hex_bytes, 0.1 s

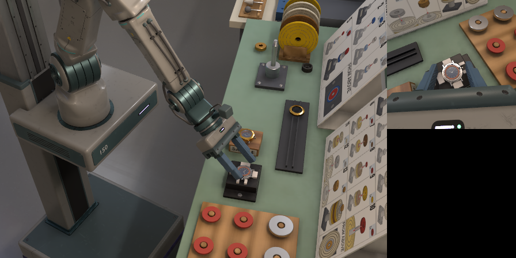R 103 885 802, 62 66 -42, -56 0 -83, 54. Camera 1823, -1 69 73, 100 2 0

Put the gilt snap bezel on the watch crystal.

83F7EF7DE80B8007F681A
